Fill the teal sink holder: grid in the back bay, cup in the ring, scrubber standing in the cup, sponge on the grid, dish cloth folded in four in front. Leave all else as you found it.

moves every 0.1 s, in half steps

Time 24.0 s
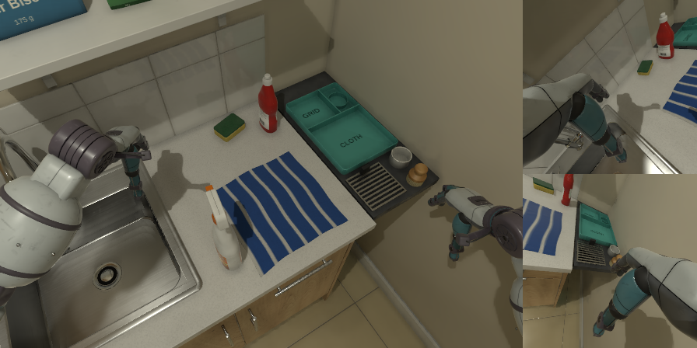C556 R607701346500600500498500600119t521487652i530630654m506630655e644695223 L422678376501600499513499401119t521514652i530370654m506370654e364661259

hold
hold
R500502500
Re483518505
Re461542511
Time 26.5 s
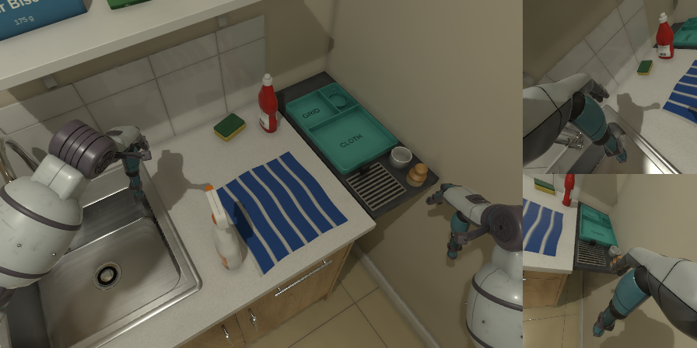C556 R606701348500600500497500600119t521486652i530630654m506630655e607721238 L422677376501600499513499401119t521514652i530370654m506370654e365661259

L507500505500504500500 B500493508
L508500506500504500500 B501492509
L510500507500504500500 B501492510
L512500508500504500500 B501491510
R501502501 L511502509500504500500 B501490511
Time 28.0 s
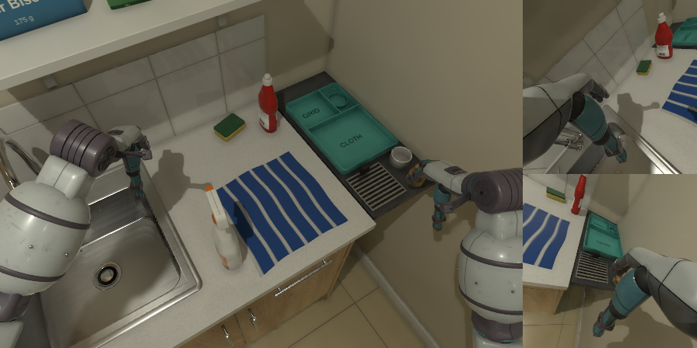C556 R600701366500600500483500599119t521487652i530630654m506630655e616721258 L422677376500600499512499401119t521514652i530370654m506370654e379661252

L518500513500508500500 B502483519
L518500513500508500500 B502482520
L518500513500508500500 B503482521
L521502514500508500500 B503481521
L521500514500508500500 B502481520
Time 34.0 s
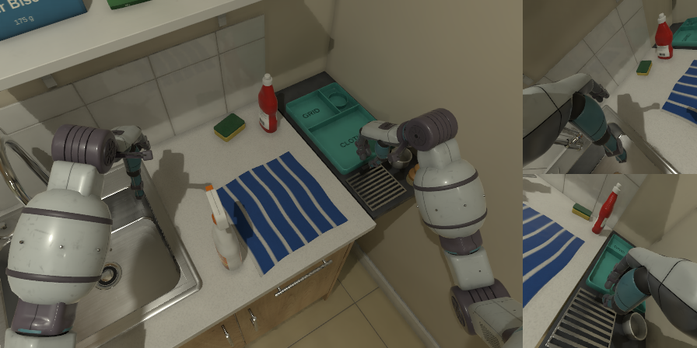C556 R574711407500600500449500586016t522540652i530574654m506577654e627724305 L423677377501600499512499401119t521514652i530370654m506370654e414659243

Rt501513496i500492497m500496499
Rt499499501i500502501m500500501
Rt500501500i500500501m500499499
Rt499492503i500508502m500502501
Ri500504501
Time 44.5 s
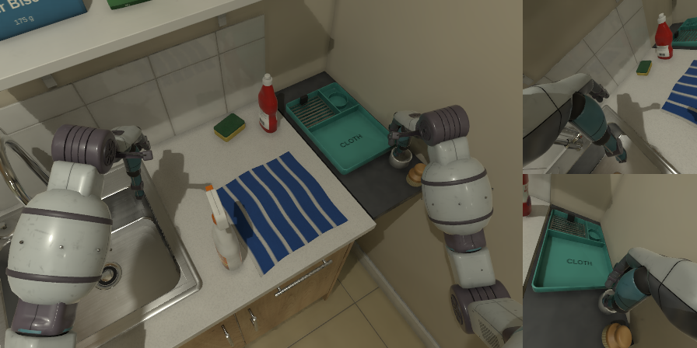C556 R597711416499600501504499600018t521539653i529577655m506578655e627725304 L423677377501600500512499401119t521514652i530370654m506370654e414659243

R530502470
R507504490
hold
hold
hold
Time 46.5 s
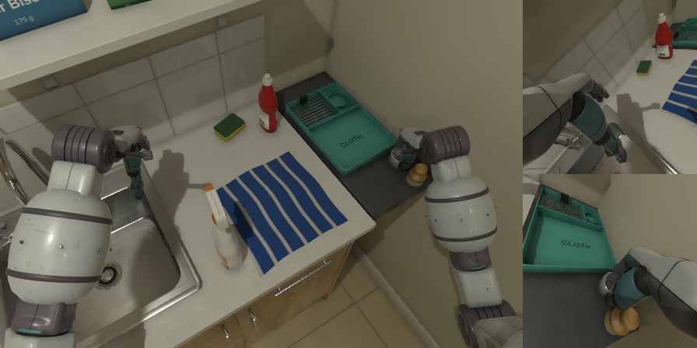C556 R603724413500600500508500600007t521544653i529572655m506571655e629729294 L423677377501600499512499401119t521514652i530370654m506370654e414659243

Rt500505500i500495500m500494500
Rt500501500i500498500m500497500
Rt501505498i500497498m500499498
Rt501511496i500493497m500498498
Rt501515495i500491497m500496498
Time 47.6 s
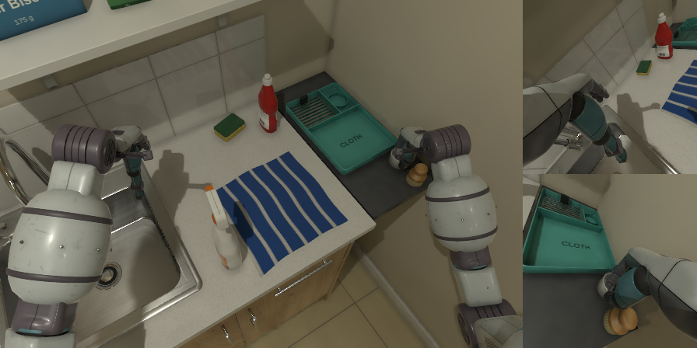C556 R603721413500600500508500600002t521547653i530568655m505569655e629729295 L423677377501600499512499401119t521514652i530370654m506370654e414660243

R491424508500498500500
R482430522
R468452551500494500500
R454482580499488501500
R445498600499486501500
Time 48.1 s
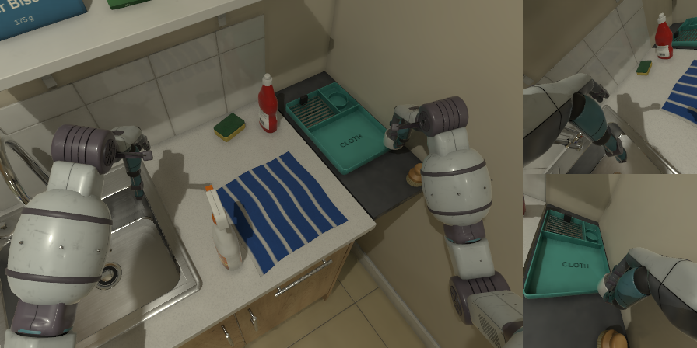C556 R595710425500600499502501600002t521547653i530568655m505569655e626722310 L423677377501600499512499401119t521514652i530370654m506370654e414659243

R442502605500486500500
R442502605503486500500
R442502602503486500500
R442502602504486502500
R440502604504484502500
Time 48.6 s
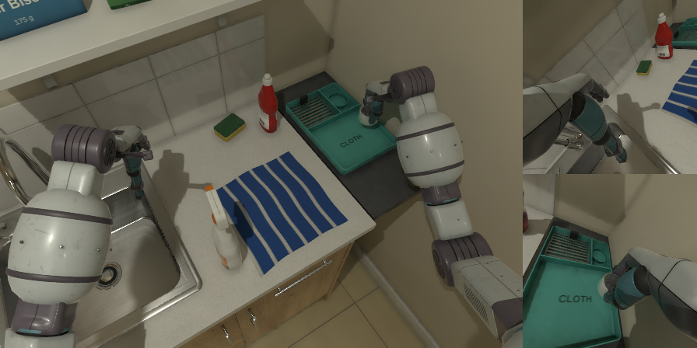C556 R581710451501600499490501599002t521547653i530568655m505569655e617710329 L423677377500600499512499401119t521514652i530370654m506370654e414659243

R442504605503484503500
R443502604501486501500
R448502594503488500500
R454502577504490502500
R471502546504494502500
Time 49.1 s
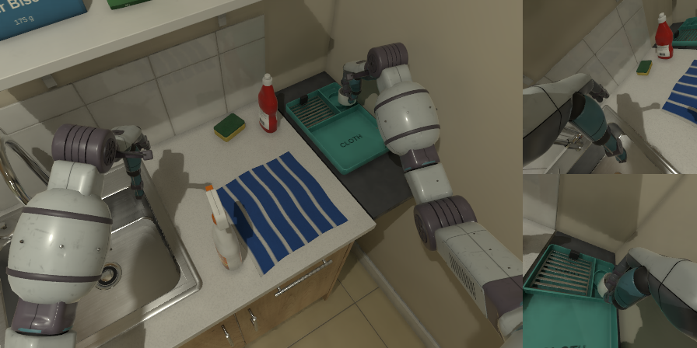C556 R568711473500600498479502598001t521547653i530568655m505569655e605695346 L423678377501600499512499401119t521514652i530370654m506370654e414659243

hold
R499500501
hold
hold
hold
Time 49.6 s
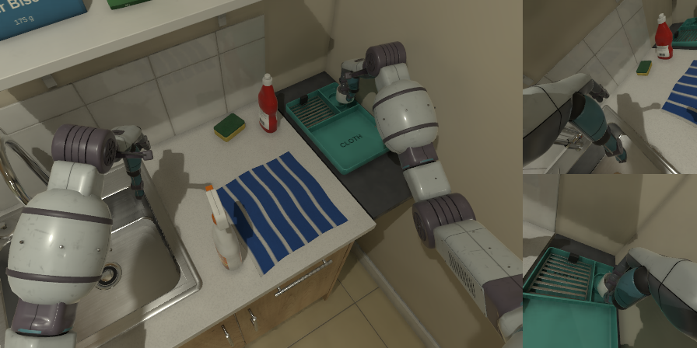C556 R567711474500600500479500598001t521547653i530568655m505569655e603693347 L423677377501600500512499401119t521514652i530370654m506370654e414659243

hold
hold
hold
R489504521493498498500
R477510537487498498500
R476516539487500498500
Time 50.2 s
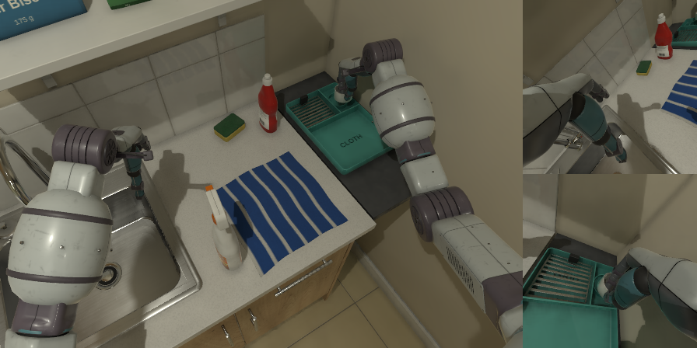C556 R565712478501600495478505597001t521547653i530568655m505569655e600688351 L423677377500600500512500401119t521514652i530370654m506370654e414659243

R483528523492502497500
R494536508499500499500
R500530503
R501526501511500503500
R500520503517500504500
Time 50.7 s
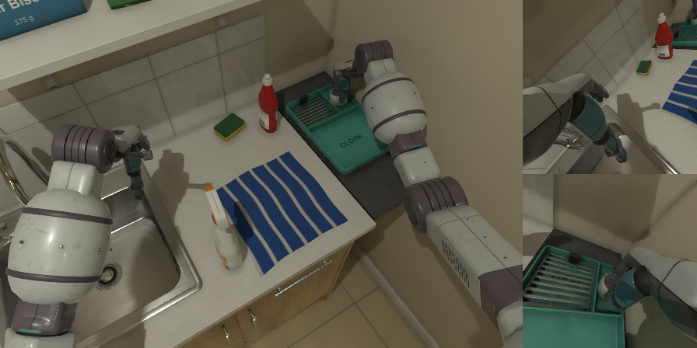C556 R563719481501600494478506597001t521547653i530568655m505569655e597686352 L423677377501600500512499401119t521514652i530370654m506370654e414659243

R500522497522500504500
R502518493521500505500
R502514490514500503500
hold
hold
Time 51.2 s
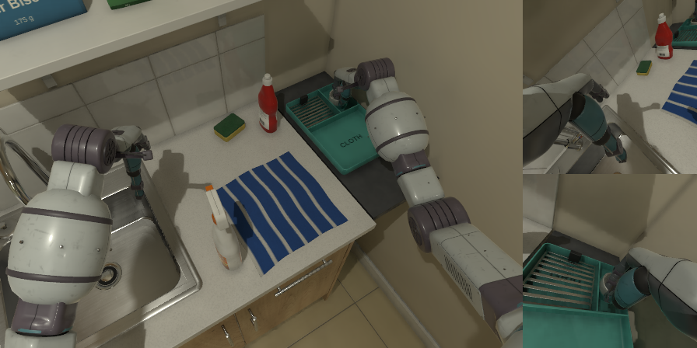C556 R563722480498600507478493597001t521547653i530568655m505569655e601696345 L423677377501600500512499401119t521514652i530370654m506370654e414659243

hold
hold
hold
Rt501510497i500494498m501496498
Rt500503499i500498499m500499499
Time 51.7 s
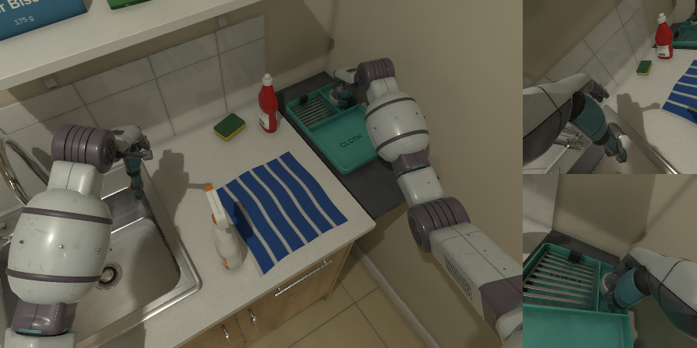C556 R563723480498600507478493597002t521546653i530568655m506569655e601695345 L423677377501600499512499401119t521514652i530370654m506370654e414659243

Rt500499500i500501500m500501500
hold
Rt500499500i500501500m500501500
Ri500501500m500501500
Rt500497500i500503500m500503500
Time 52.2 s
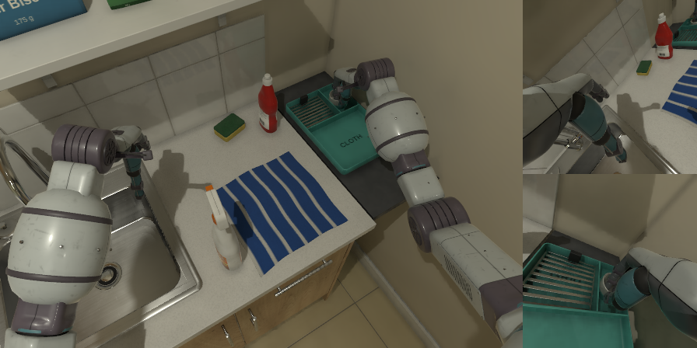C556 R563723480498600507478493597006t521544653i530571655m505571655e601695345 L423677377501600499512499401119t521514652i530370654m506370654e414659243

Rt500493500i500507500m500507500
Rt500494500
Rt500497500i500504500
Ri500501500m500501500
hold
R500496500
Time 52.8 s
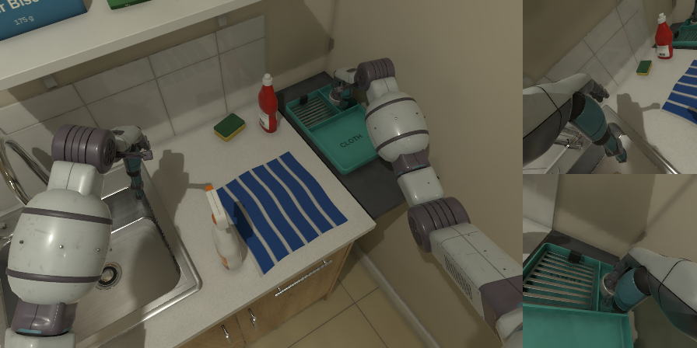C556 R563723480498600507478493597018t521538653i530577655m505577655e601695345 L423677377501600499512499401119t521514652i530370654m506370654e414659243

R500476500
R501452499
R508438488
R517444471499500499500t500499500i500501500m500501500
R535466441497502497500t500495500i500505500m500505500
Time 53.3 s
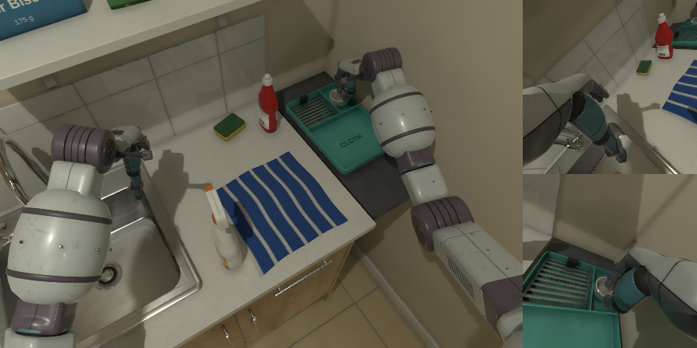C556 R566711477499600507478493597019t521538653i530578655m505578655e603695345 L423678377501600499512499401119t521514652i530370654m506370654e414659243

R550482419497502497500t500492500i500508500m500508500
R561496403496502496500t500490500i500510500m500510500e558560442
R562496402t500489500i500511500m500511500
R558496401496500496500t500490500i500509500m500509500
R558496401496502496500i500506500
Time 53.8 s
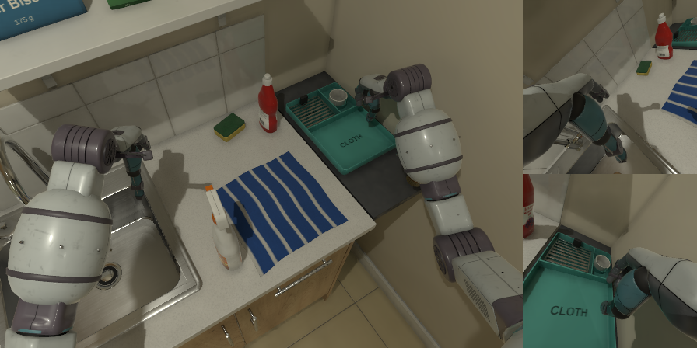C556 R580709453502600507479494598049t521523653i530593655m505593655e617708331 L423677377501600500512499401119t521514652i530370654m506370654e413660244

R558496401495502494500
R561498401
R562496402495500494500
R561498401
R559496402496502496500
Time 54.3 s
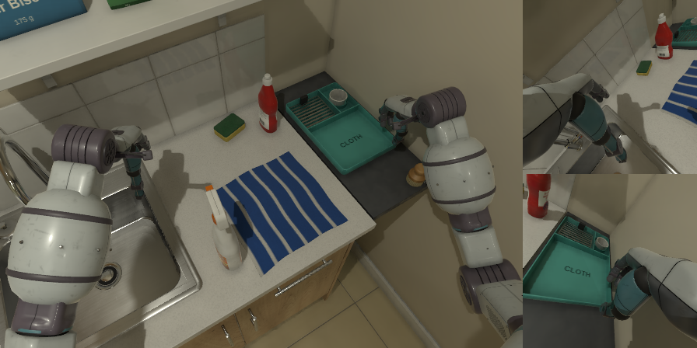C556 R595708428506600505480496598052t521521653i530594655m505594655e632717315 L423677377501600500512499401119t521514652i530370654m506370654e413660243

R559498402496502496500e542524434
R561496401495502494500e540522434
R558496401
R555496409494502497500
R549498420496502496500
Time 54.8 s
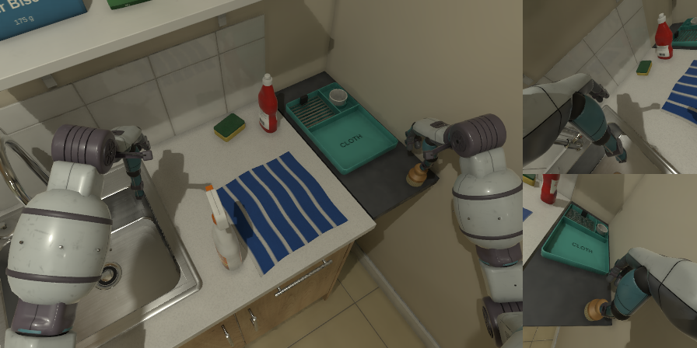C556 R610707405509600504481498598052t521521653i530594655m505594655e642723297 L423677377501600500512499401119t521514652i530370654m506370654e414660243

R530500450
R512502481496500498500
hold
hold
hold
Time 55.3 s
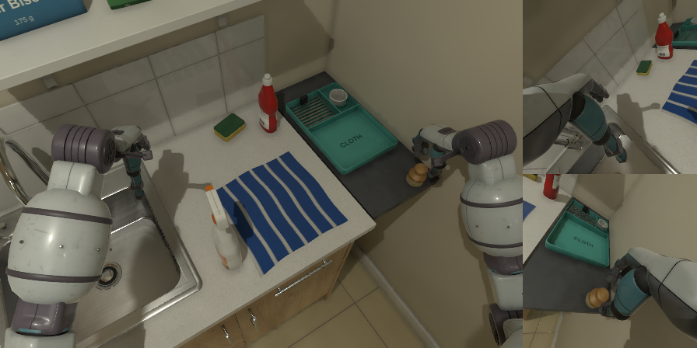C556 R612707400510599502482500598052t521521653i530594655m505594655e645724293 L423677377501600499512499401119t521514652i530370654m506370654e413660243

hold
hold
hold
R501522507
R501544513
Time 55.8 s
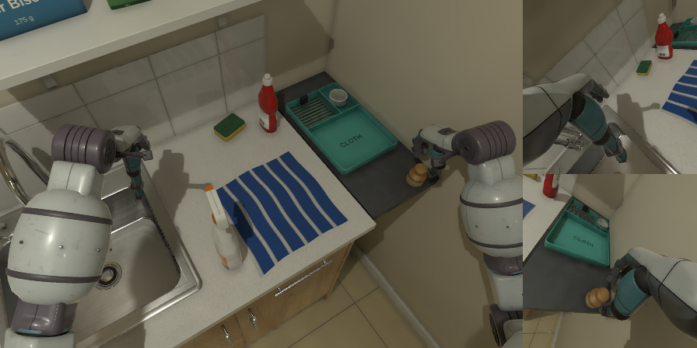C556 R612709401510599502482500598052t521521653i530594655m505594655e645724292 L423677377501600500512499401119t521514652i530370654m506370654e414659243

R500556511
R500548506
R500528500
R501512499
hold
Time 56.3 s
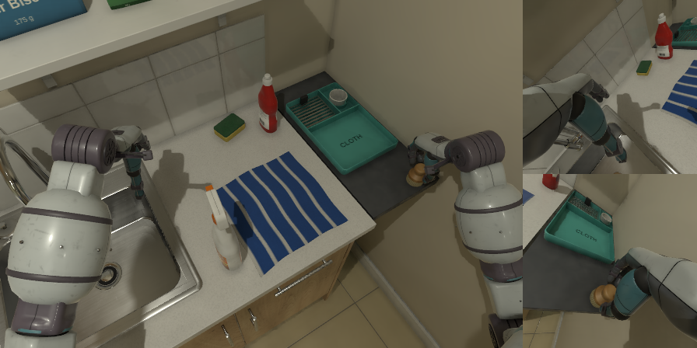C556 R612717402510599502482500598052t521521653i530594655m505594655e644726288 L423677377501600500512499401119t521514652i530370654m506370654e413660244

Rt501504500i500498500m500497500
Rt501507500i500495500m500494500
Ri500495500
Rt500505500i500495500m500494500
Rt500504500i500495500m500494500
Rt500504500i500495500m500494500
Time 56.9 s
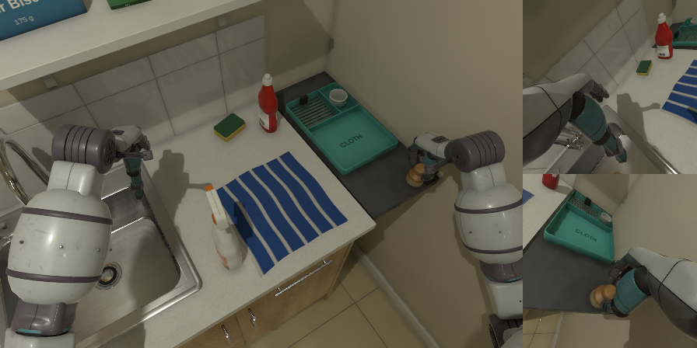C556 R612718402510599502482500598037t522529653i530587655m505585655e644726288 L423677377501600499512499401119t521514652i530370654m506370654e414660243

Rt500504500i500495500m500494500
Rt500504500i500495500m500494500
Rt500502499i500498499m500499499
Rt500508498i500496498m501498498
Rt501514497i500493498m501497498
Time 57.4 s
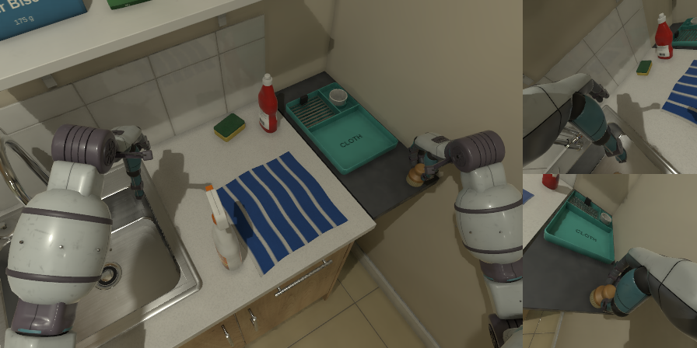C556 R612718402510599502482500598031t522531653i530583654m505582655e644726288 L423677377501600499512499401119t521514652i530370654m506370654e413660244

Rt501514496m500495498
Rt501514497i499492499
Ri499491498m500494498
R499486501
R497460503t500509499i500494499m501496499
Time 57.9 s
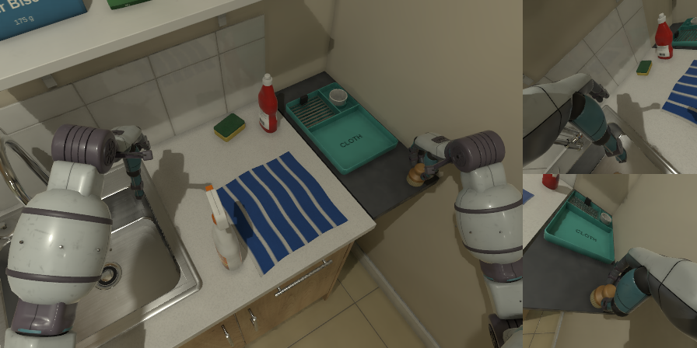C556 R612717402510599502482500598029t522533653i530583654m505581654e644726288 L423677377501600499512499401119t521514652i530370654m506370654e413660244

R490438512t500510498
R480432529
R467446552
R454470577i499494498
R444490592500498500500
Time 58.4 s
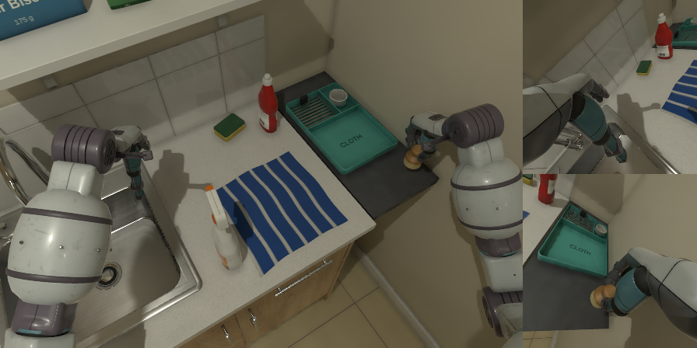C556 R606704412510599502482500598029t522532653i530583655m506582655e641720304 L423677377501600499512499401119t521514652i530370654m506370654e414659243

R441498601t501511497i499493498m500495498
R440500604t501513497i500492498
R440500604503498500500i500491498m500494498e445468573
R439500602
R436500602503498500500
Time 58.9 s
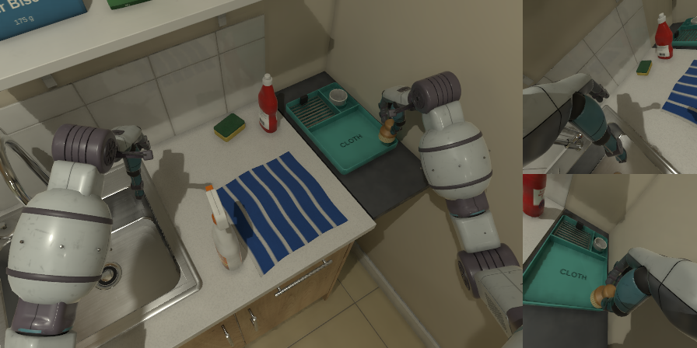C556 R591704437510599501480501598029t522533653i530583654m505581654e629711324 L423677377500600499512499401119t521514652i530370654m506370654e414659244

R438502604503498500500
R440502604
R439502602
R439500602504498502500
R441500598
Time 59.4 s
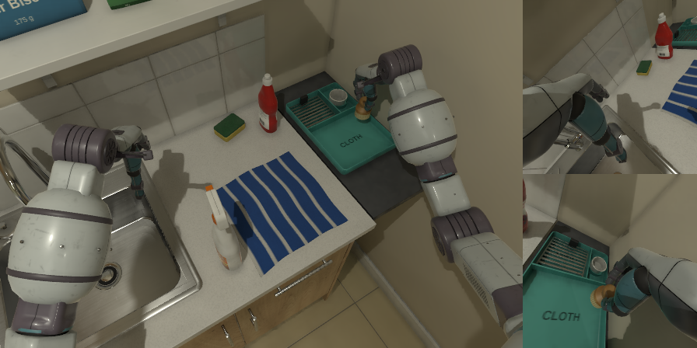C556 R576704463510599501479502598029t522533653i530583654m505581654e614698342 L423677377500600499512499401119t521514652i530370654m506370654e414659243

R447500590
R459502565503498500500
R477500532
hold
hold
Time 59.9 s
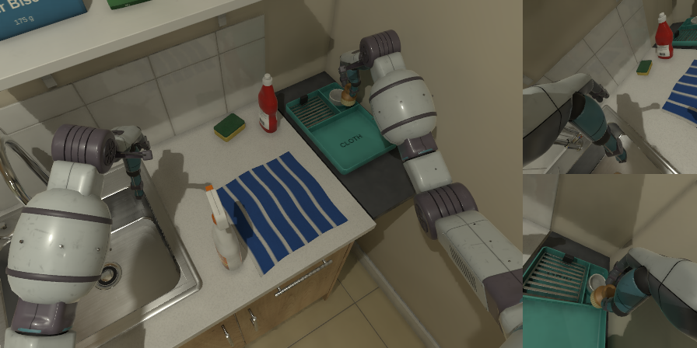C556 R568704476511599501478501598029t522533653i530582654m505581654e604688350 L423678377501600499512499401119t521514652i530370654m506370654e414659243

R501500499t500509498i500495499m501496499
R500500500503500500500
R499502501
hold
hold
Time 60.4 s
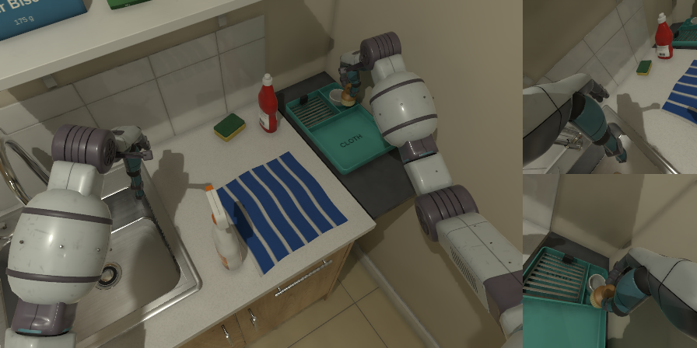C556 R568704476510599503478500598029t522532653i531583655m506582655e604689349 L423678377501600499512499401119t521514652i530370654m506370654e414659243

R488502522494500500500
R477506546487500498500
R466508561486500497500t501510498i499494499
R468512557487500495500t501511497i499493498
R476518539t501513497i499492498m500495498
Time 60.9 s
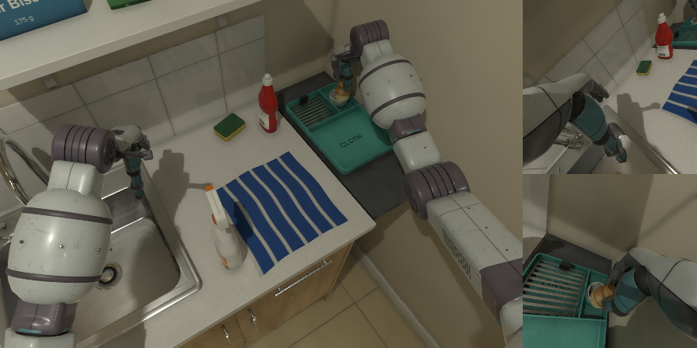C556 R563706486512599493478509597029t522533653i530583655m506582655e594674358 L423678377501600499512499401119t521514652i530370654m506370654e414659243

R489520518501500501500
R500528500511500503500
R505532493518500505500m500495498
R503532492515500502500t501512497
R502532496510500502500t501513497i500492498
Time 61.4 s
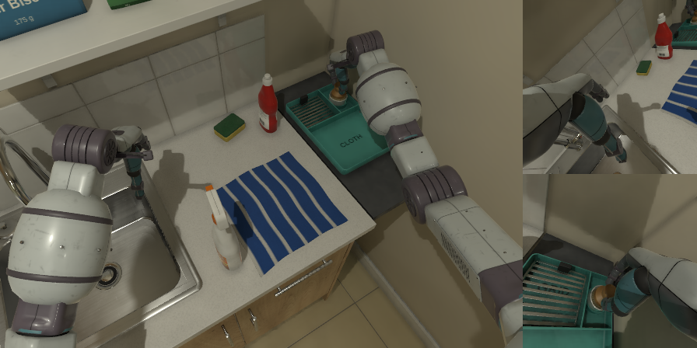C556 R562713487511599501478502598029t522533653i530583655m505581654e595680355 L423677377501600499512499401119t521514652i530370654m506370654e414660243

R499520499t501511498i500493498m501496499
Rt501509498i500494498
hold
Ri499495499
hold
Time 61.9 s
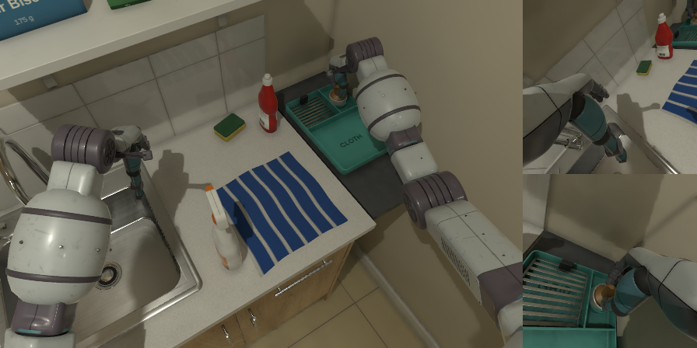C556 R562715487510599503478500598029t522532653i530583654m506581655e596682354 L423677377501600500512499401119t521514652i530370654m506370654e414659243

Rt500505499i500497499m500498499
Rt499500500i501500500m500499500
Rt500499500m500501500
Ri500501500
Rt500499500m500501500
Rt500499500i500502500m500502500
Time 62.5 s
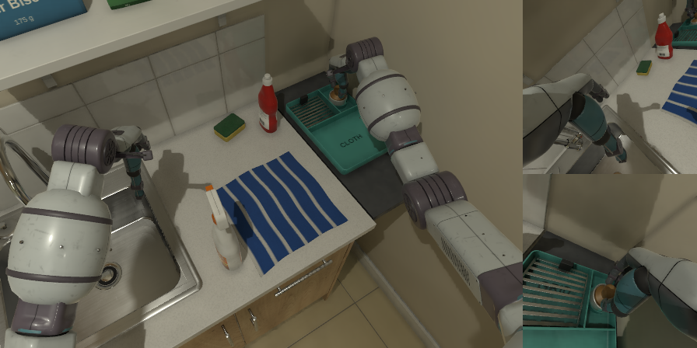C556 R562715487510599503478500598033t522530653i531584654m506583655e596682354 L423677377501600499512499401119t521514652i530370654m506370654e414659243

Rt500495500i500505500m500506500
Rt500492500i499509500m500510500
Rt500492500i499509500m500510500
Ri499505500
Rt499498500
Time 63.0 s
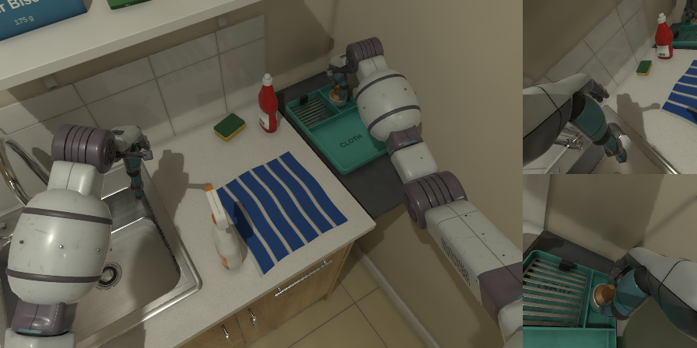C556 R562715487510599502478500598053t522521653i530594654m506595655e596682354 L423677377501600499512499401119t521514652i530370654m506370654e414659243

hold
R500486500
R500462500
R493444493500498500500
R483444478501496501500
R464462452503494503500t500497500i500503500m500503499
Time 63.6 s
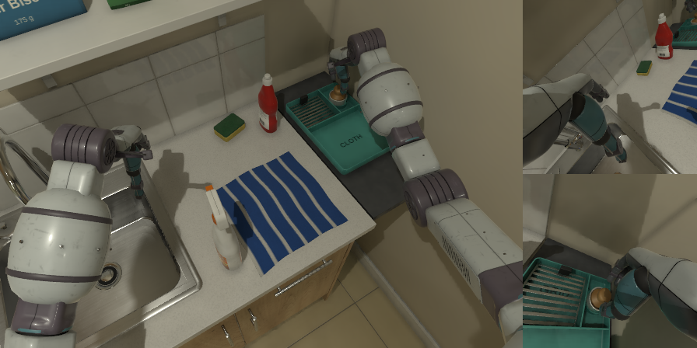C556 R560706486510599503477499597053t521521653i530594654m506595655e596681355 L423677377501600499512499401119t521514652i530370654m506370654e414659243

R445482426504490507500t500494500i500507500m500506499
R430496406504486507500t500491500i500510500m500509500
R426502399505486509500t500489500i500511500m500510500
R425502398505486509500t500489500i500511500m500511500
R425504398502486509500t500491500i500508500m500509500
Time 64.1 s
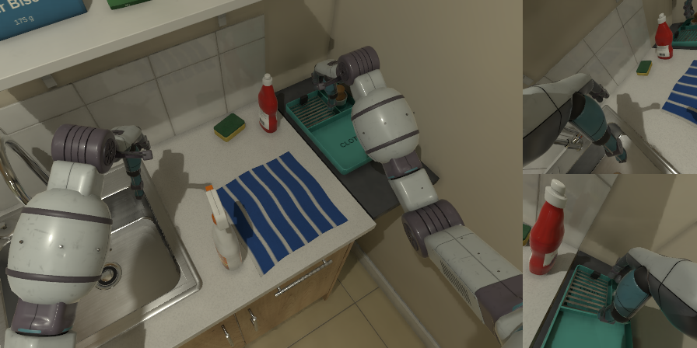C556 R544704464503599510467492594078t521509653i530608655m506607654e598699342 L423677377501600499512499401119t521514652i530370654m506370654e414659243

R424504399502484509500i500505500
R421504402502484509500
R418508405501480507500
R413510409500476506500
R409512418500472506500
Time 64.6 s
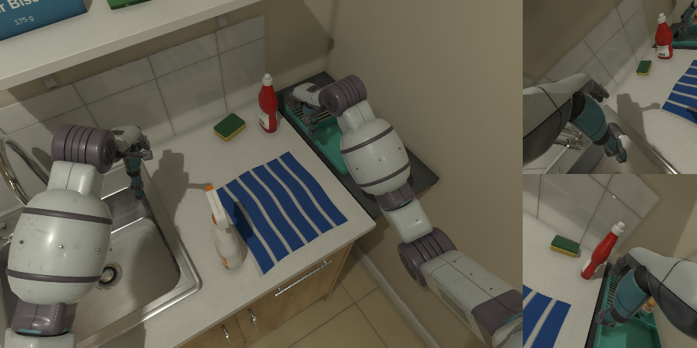C556 R525705440495599513454486588089t521504653i530613655m506613654e597711330 L423677377501600499512499401119t521514652i530370654m506370654e414659243

R404516431498470504500
R400516453497470503500
R398520480497474500500
R399518509497480500500e436478519
R398516528499484501500
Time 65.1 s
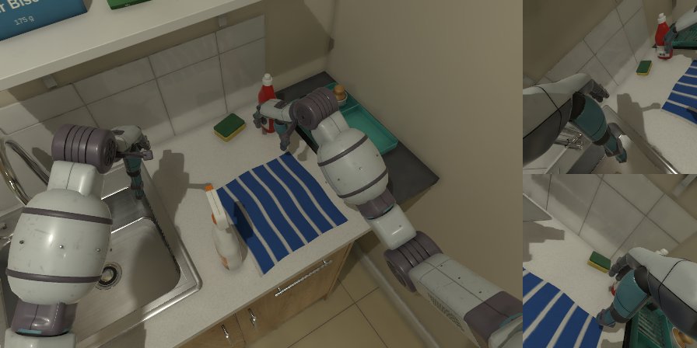C556 R500709430492599510435487575089t521504653i530613655m506613654e587711329 L423677377501600499512499401119t521514652i530370654m506370654e414659243

R399514544499488501500
R399514555500492500500
R400514559500492500500
R398514558501492501500
R407512553501494501500
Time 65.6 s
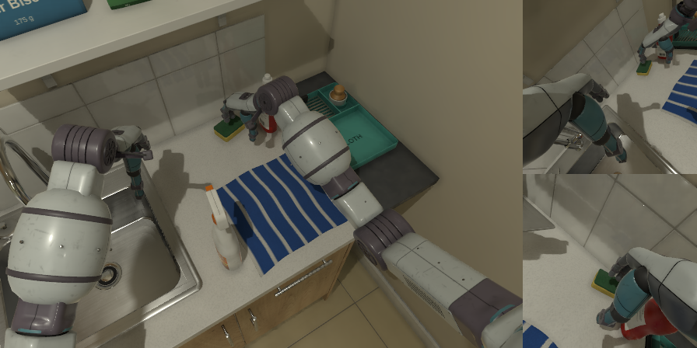C556 R475713443492599508429489569089t521504653i530613655m506613654e567697339 L423677377500600499512499401119t521514652i530370654m506370654e414659243

R420510543501496501500e446432533
R448506532503496500500e475448529
R478502517e495474518
hold
hold
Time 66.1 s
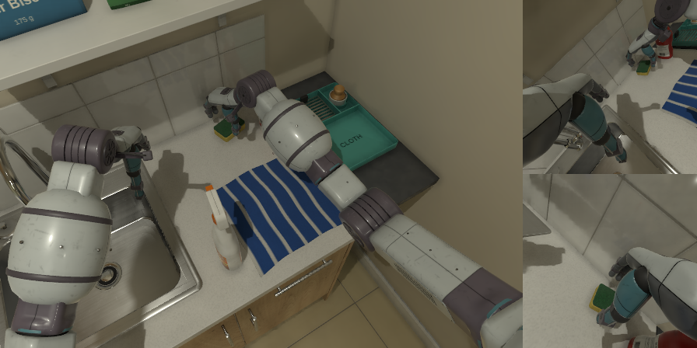C556 R464715449492599508427489567089t521504653i530613655m506613654e560686344 L423678377501600499512499401119t521514652i530370654m506370654e414660243

hold
hold
hold
hold
hold
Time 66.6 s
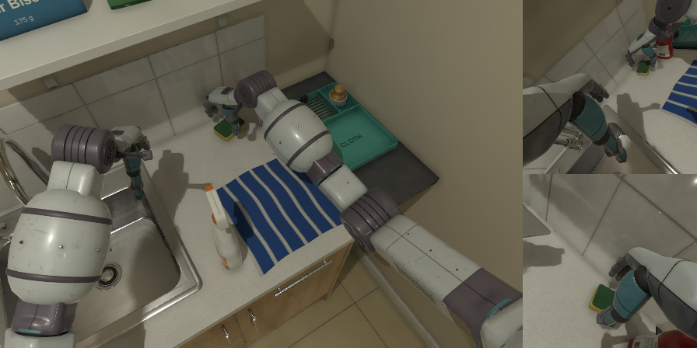C556 R464714449491599508427488567089t521504653i530613655m506613654e560687344 L423677377501600499512499401119t521514652i530370654m506370654e414660243

R499524501
R497548500500498500500
R497564497
R497552500
R500532500
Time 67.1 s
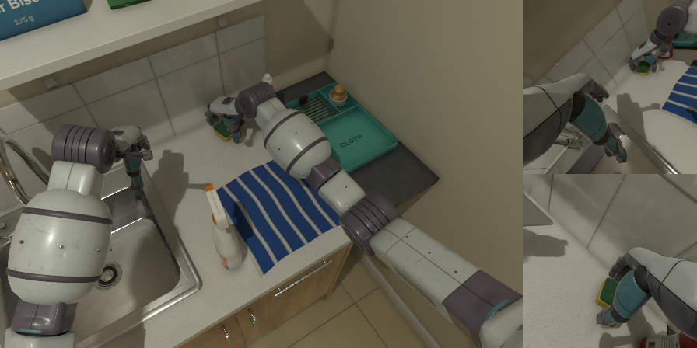C556 R463725450491599508426488567089t521504653i530613655m506613654e560688343 L423677377501600499512499401119t521514652i530370654m506370654e414660243

hold
hold
R500498500t500502500i500498500m500498500
Rt500505500i500495500m500495500
Rt500508500i500491500m500491500
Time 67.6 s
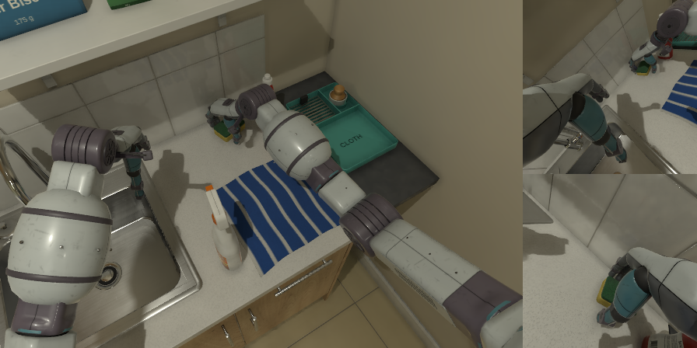C556 R463726449491599508426488567085t521505653i530611655m506611654e560689342 L423677377501600500512499401119t521514652i530370654m506370654e414659243

Rt500510500i500490500m500490500
Rt500511500i500489500m500489500
Rt500510500i500489500m500489500
Rt500509500i500490500m500490500
Rt500508500i500495500m500495500
